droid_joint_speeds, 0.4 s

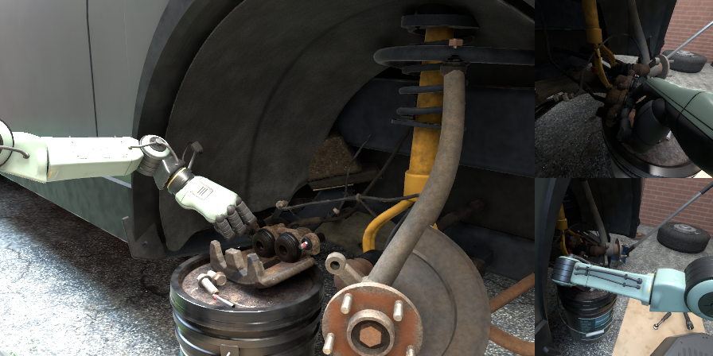R joints 1 19 65 -49 -61 115, 718 -154 421, 53 -9 -84, -2 -100 9, 0, tips 20 48 128, 28 60 127, 8 53 79, -13 51 70. Torso joints 322. Camera -8 -1012 833, 66 71 -25, 73 -68 1

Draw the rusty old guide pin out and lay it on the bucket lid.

[-0.06, 0.13, -0.21, -0.12, -0.11, 0.09, 0.99, -0.003, -0.038, 0.016, -0.007, 0.041, 0.015, -0.001, 0.000, 0.016, 0.000, -0.006, 0.014, 0.000]
